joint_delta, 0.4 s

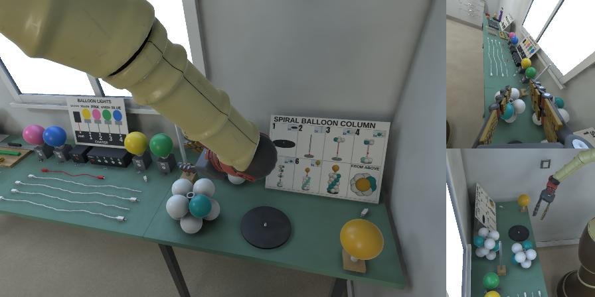R joints 14 7 30 108 70 69 5, 530 125 391, 15 86 -48, 88 11 47, 45. Torso joints 339. Camera 192 -329 822, 57 56 -60, 63 -77 -10

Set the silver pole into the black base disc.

R405525463430403448528500
